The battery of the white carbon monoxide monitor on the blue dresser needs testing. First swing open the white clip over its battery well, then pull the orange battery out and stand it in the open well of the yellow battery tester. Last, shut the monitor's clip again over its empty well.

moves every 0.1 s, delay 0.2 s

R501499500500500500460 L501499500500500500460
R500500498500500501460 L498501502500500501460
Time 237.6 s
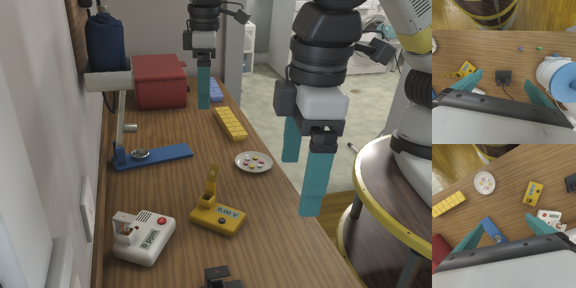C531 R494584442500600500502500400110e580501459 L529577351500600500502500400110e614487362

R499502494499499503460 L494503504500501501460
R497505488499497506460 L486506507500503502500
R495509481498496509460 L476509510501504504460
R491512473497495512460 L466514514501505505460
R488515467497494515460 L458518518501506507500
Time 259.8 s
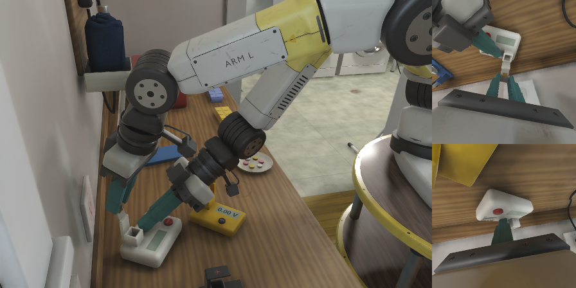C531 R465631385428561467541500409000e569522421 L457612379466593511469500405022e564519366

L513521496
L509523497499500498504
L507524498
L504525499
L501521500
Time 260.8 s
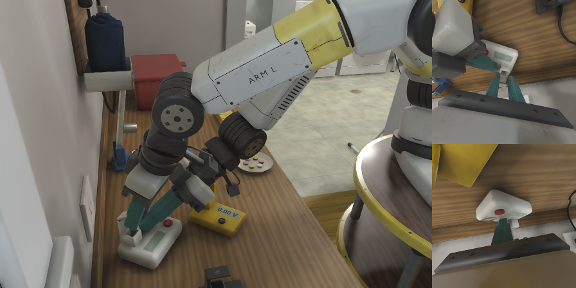C531 R465631385428561467541500409000e569522421 L464619377466593512468501405022e566518363

hold
hold
hold
hold
R505518504 L500511502
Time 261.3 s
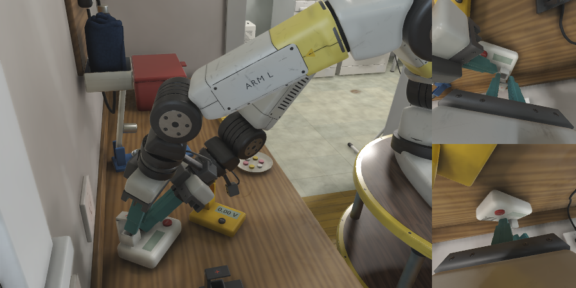C531 R465631385428561467541500409000e569522421 L464621377466593512468501405021e565519363

L500513502
L500512502
R505517503 L499510503
hold
hold
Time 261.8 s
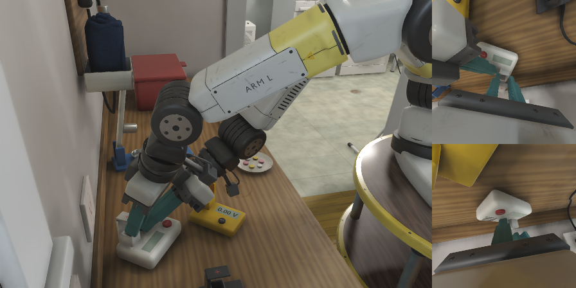C531 R465631385428561467541500409000e569522421 L464622376466593512468501405022e565519363

L499512503
L499515503
L499514503
hold
hold
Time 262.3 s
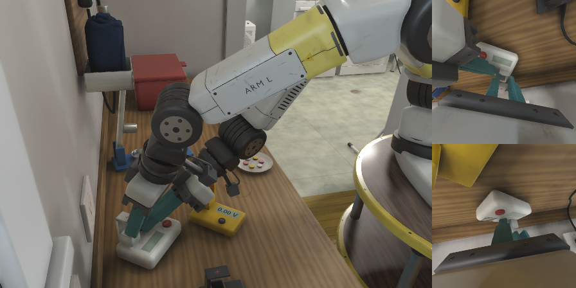C531 R465631385428561467541500409000e569522421 L464623376466593512468500405022e565520363

L501507502499500498500
L503501501499500498514
L503499501
hold
hold
L502499501
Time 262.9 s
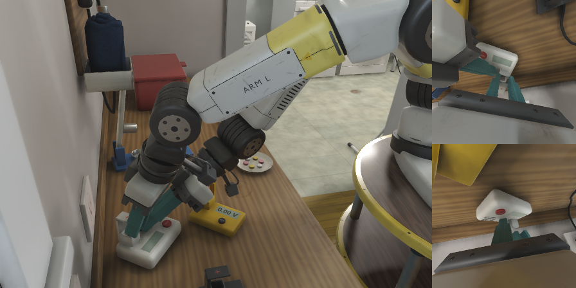C531 R464631385428561467541500409000e569522421 L464623376467594512468501405022e565519363

hold
L501499500499500500534
R504513503 L501495500
R504507503 L502489500
R503498501 L502479500
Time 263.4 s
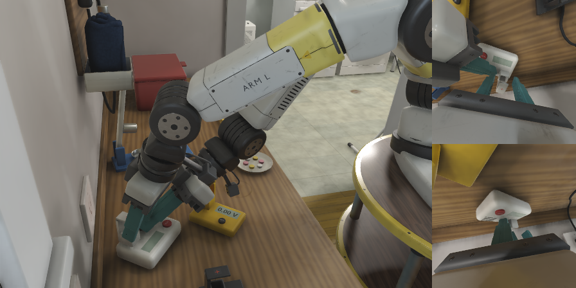C531 R465631385428561467541500409000e569521421 L464622376467594511468500405067e565519364

R504488502 L502470495
R510478504 L502466487
R518475508500500500540 L502467482
R521472510500500500540 L501472483
R520471510500500500540 L501479488
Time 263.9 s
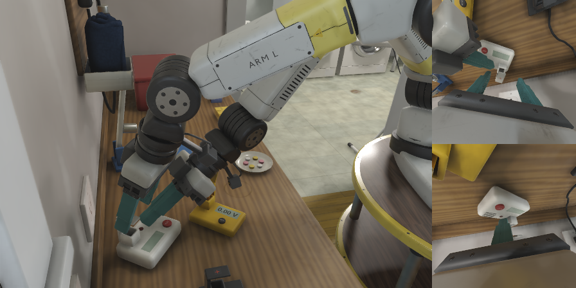C531 R468625386430564469541500409000e574514424 L464609372467594511468500405070e570514361

R516474508500500500540 L501485492
R512479505500500500540 L501491495
R508485503500500500540 L501496498
R505491503500500499540
R503496502 L501499501
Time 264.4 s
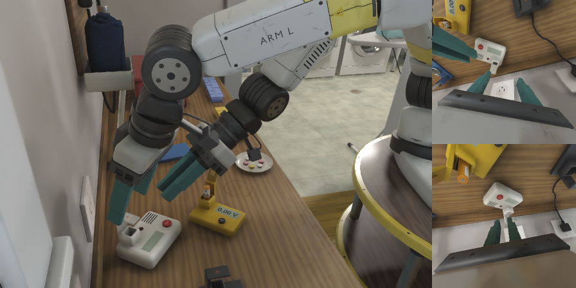C531 R476612390430564469541500409041e583504430 L464601366468594511468500405070e572512360

hold
R501499500
hold
hold
hold
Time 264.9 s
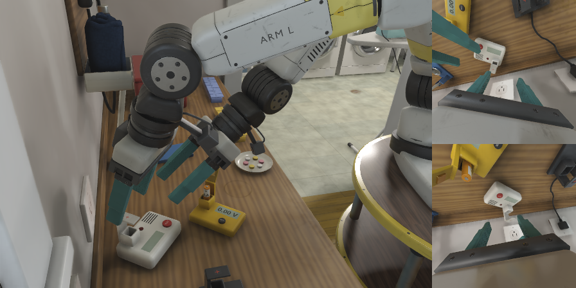C531 R477610390430564469541500409070e583503431 L464601366468594511468500405070e572512360

hold
hold
hold
hold
hold
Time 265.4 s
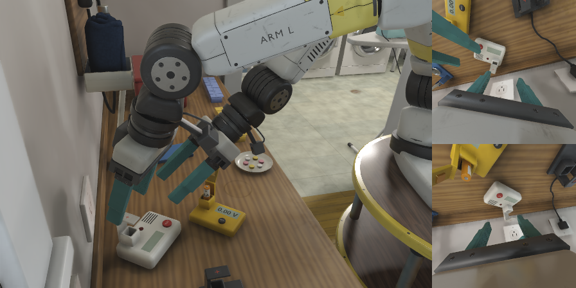C531 R477611390430564469541500409070e583503431 L464601366468594511468500405070e572512360

done
